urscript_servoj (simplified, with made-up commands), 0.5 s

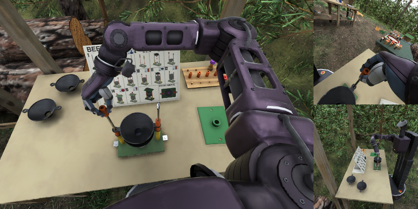R joints 87 34 -83 112 113 -62 -11, 362 34 289, -30 0 -95, 0 100 0, 8, tips 13 27 104, 21 45 105, 5 50 105, -9 36 47, -18 35 43. Torso joints 670. Base. Camera 116 -28 638, 51 -20 -84, -37 -93 0
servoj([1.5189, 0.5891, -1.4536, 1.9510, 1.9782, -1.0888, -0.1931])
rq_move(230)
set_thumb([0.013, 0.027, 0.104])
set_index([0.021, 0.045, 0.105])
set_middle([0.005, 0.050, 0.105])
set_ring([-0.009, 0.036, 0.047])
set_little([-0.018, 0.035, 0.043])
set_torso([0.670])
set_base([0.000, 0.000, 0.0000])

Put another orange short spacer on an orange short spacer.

servoj([1.4845, 0.5667, -1.4377, 1.8695, 2.0728, -1.1385, -0.2296])
rq_move(255)
set_thumb([0.013, 0.038, 0.101])
set_index([0.019, 0.041, 0.103])
set_middle([0.005, 0.041, 0.101])
set_base([0.000, 0.000, -0.0005])
